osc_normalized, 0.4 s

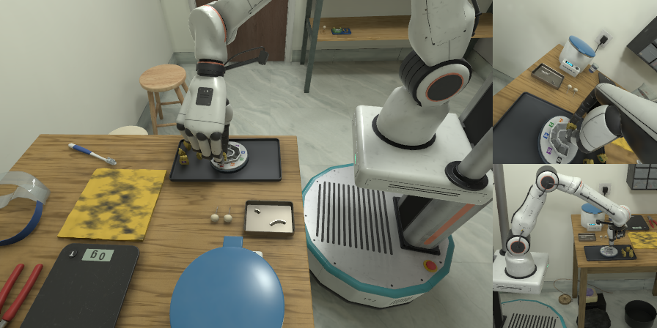R 542 237 46, -1 -1 -100, -1 100 -1, 1, tips 22 49 176, 23 81 179, 9 62 96, -14 59 85, -30 57 77. Base. Camera 355 658 528, 18 -63 -76, -97 -22 -5

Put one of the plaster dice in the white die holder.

[0.000, 0.000, 0.000, 0.000, 0.000, 0.000, 0.92, -0.001, -0.035, 0.002, -0.001, 0.033, 0.004, 0.000, 0.000, 0.000, 0.000, 0.000, 0.000, 0.000, 0.000, 0.000, 0.000, 0.000, 0.000]
